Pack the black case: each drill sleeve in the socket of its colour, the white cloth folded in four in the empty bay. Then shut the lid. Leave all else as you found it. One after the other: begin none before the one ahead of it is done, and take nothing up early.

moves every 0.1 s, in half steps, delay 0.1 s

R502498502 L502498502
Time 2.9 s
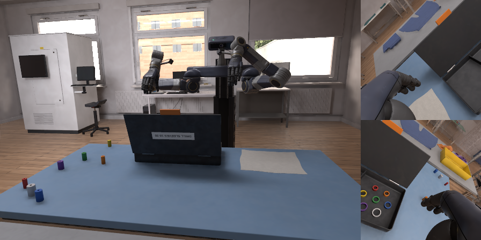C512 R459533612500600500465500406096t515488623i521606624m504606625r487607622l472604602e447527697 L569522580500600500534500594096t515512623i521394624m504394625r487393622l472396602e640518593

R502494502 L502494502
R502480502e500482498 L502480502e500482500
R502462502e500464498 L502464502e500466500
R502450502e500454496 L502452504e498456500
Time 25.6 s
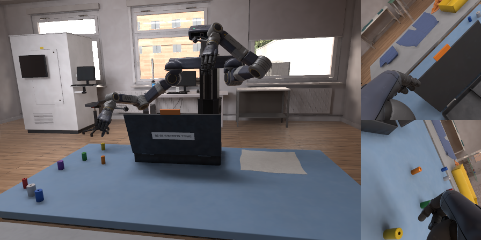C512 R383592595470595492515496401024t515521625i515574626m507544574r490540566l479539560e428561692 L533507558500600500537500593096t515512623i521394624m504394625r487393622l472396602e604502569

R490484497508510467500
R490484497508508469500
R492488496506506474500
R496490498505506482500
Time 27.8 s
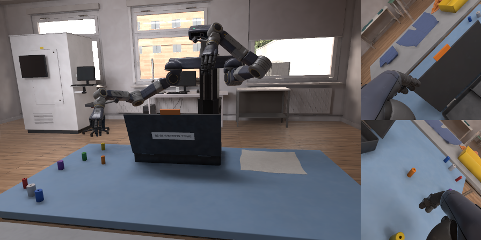C512 R381589594500600500502500400088t515494624i523595626m506597625r490540566l479539560e421552682 L533507558500600500537500593096t515512623i521394624m504394625r487393622l472396602e604502569

R502512502500528500500t500513500i500488500m500488500e507510518
R502512502500530502500t500513500i500487500m500488500
R504512502500530502500t500512500i500488500m500488500
R504512502500530500500t500511500i500489500m500488500
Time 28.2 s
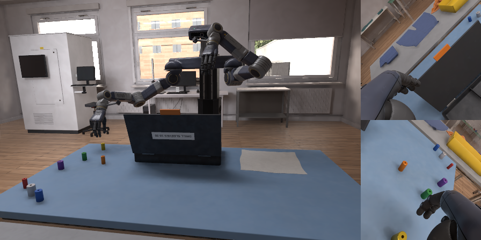C512 R381592594500600500482500402056t515511624i523580625m506583625r490540566l479539560e423554685 L533507558500600500537500593096t515512623i521394624m504394625r487393622l472396602e604502569

R502512500500530500500t500510500i500495500m500489500
R502514500500528500500t500507500i500496500m500495500
R502512502500528500500t500503500m500497500
R502512502500528500500t500499500
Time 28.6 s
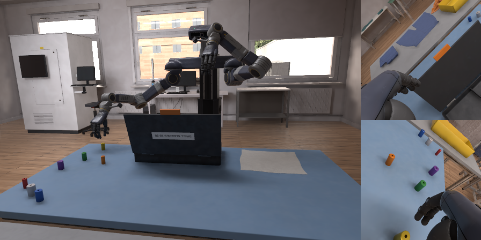C512 R381595594500600500460500408033t515523624i523570625m506570625r490540566l479539560e425557687 L533506558500600500537500593096t515512623i521394624m504394625r487393622l472396602e604502569

R504510502500524502500t500504499i500496499m500496499r500500499l500501499
R504508500500518502500t500502500i500499500m500499500r499500500l500501500
R502510500500510500500t500507499i500497500m500497499r500500499l500500499e502500500
R502514502t500499500i500502500m500502500r500500501l500500501
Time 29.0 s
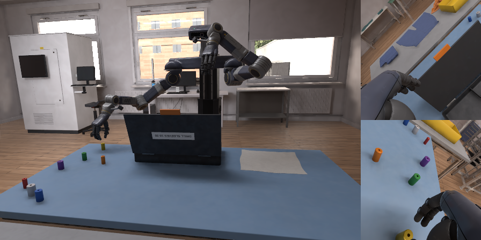C512 R381598594500600500444500417027t515526624i523567625m506567625r490540565l479539559e427560687 L533506558500600500537500593096t515512623i521394624m504394625r487393622l472396602e604502569

R500510504
R502504502i500502500
hold
hold
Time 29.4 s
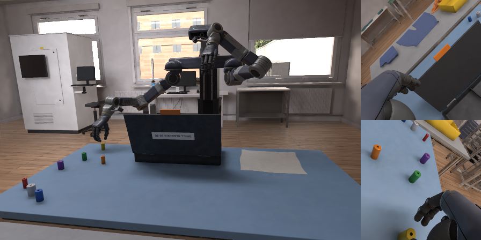C512 R381600594500600500443500418029t515525624i523569625m506569625r490540566l478539560e427560687 L533507558500600500537500593096t515512623i521394624m504394625r487393622l472396602e604502569

R502516504500502502500
R504534504t500503500i500497500m500496500
R504542504t500504500i500496500
R502538502i500496500m500496500
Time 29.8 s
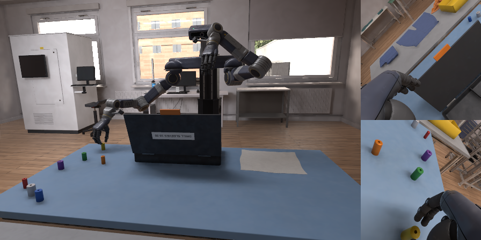C512 R381605595500600500443500418027t515526624i523567625m506567625r490540566l478539560e428562687 L533507558500600500537500593096t515512623i521394624m504394625r487393622l472396602e604502569

R502522502t500503500i500496500m500496500
Rt500503500i500496500m500496500
Ri500496500m500496500
Rt500503500i500495500m500495500
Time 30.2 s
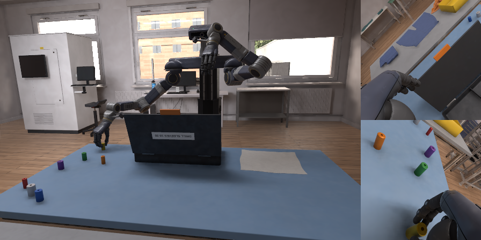C512 R381609595500600500443500418018t515530624i523563625m506563625r490540566l478539560e430564687 L533507558500600500537500593096t515512623i521394624m504394625r487393622l472396602e604502569

Rt500499500i500499500m500499500
Rt500505499i500498499m500498499r500500499l501500499
Rt501511497i499497498m500497498r500500497l501500497
R502496500t501515496i499495498m500495497
R502478500t501513496r500500497l501500497
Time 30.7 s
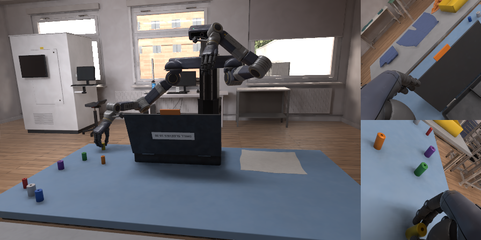C512 R381609595500600500443500418016t515531624i524561625m506561625r490540564l479539558e430564687 L533507558500600500537500593096t515512623i521394624m504394625r487393622l472396602e604502569

R502454502i499494498m500493497r500500497l501500497
R504434502r500500497e480474503
R510428499r500500497l500500498e478470501
R528440492500496500500r500500497l500500498e486480499
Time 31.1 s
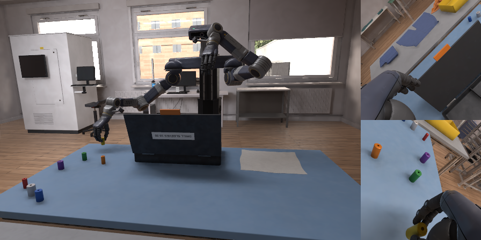C512 R382599595499600500443500418015t515532624i524561625m506561625r490540561l480539555e428561687 L533507558500600500537500593096t515512623i521394624m504394625r487393622l472396602e604502569

R549458485500494500500e494492494
R571478480500492500500r500501498l500501498e502504492
R587492475500492500500e505510490
R596500472500490500500e507512486
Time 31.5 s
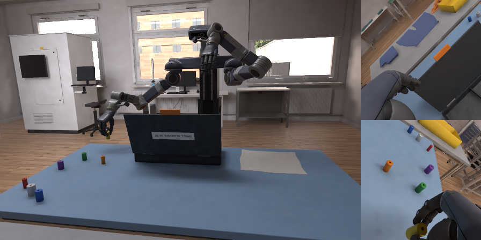C512 R394592591499600500447500416015t515531624i524561625m506561625r491540558l479540553e426559687 L533507558500600500537500593096t515512623i521394624m504394625r487393622l472396602e604502569

R602498470500488500500r499501499l500501499
R604498468500488498500
R604498468500490498500
R602498470500490500500r500501499l500501499e504506466
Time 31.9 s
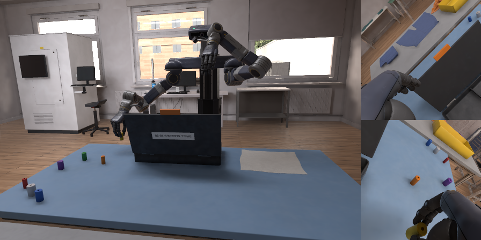C512 R415592584500600500454500411015t515532624i524561625m506561625r490541557l478541551e428563683 L533506558500600500537500593096t515512623i521394624m504394625r487393622l472396602e604502569

R602498470500488500500e502502462
R602498470500488500500e505504456
R604500470500488498500e509504449
R604500470500488500500e509502445
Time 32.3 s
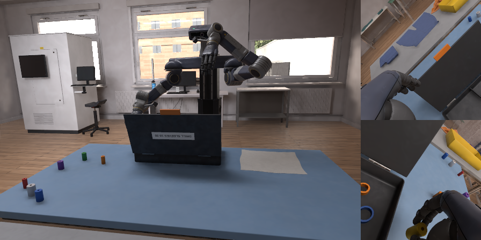C512 R437592577499600500461500408015t515532624i524561625m506561625r490542556l478542551e430564675 L533506558500600500537500593096t515512623i521394624m504394625r487393622l472396602e604502569

R602498470500488500500e512500439
R602498470500490500500e514500435
R602498470500490500500e518498433
R602498470500488500500e522494431
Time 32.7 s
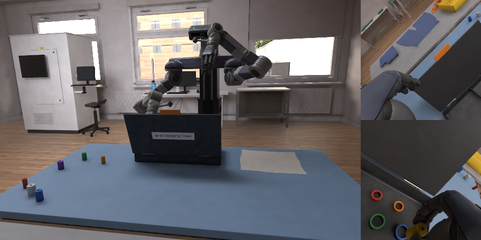C512 R460592569499600500469500405015t515532624i524561625m506561625r490542556l478542551e432565663 L533507558500600500537500593096t515512623i521394624m504394625r487393622l472396602e604502569

R600498470500488498500e526492432
R590498472498490500500e528494438
R577502477498492500500e529494446
R557516484500494500500
